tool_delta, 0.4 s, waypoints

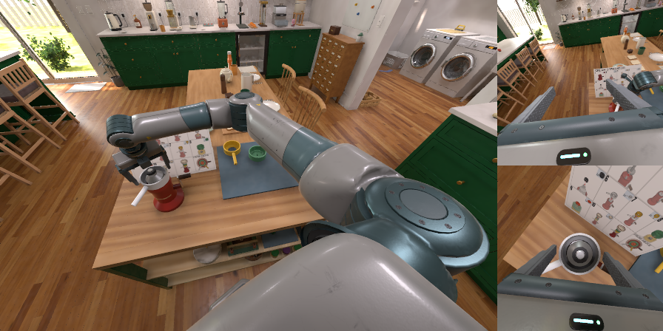R -384 518 419, -20 96 22, 75 0 66, 116. L -557 104 143, -31 47 83, 94 3 34, 128. Base. Head -36 48. Camera 720, 0 75 67, 100 0 0

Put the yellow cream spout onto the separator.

R517532435499501500500 L500500500500500500500 B500500500 E501500
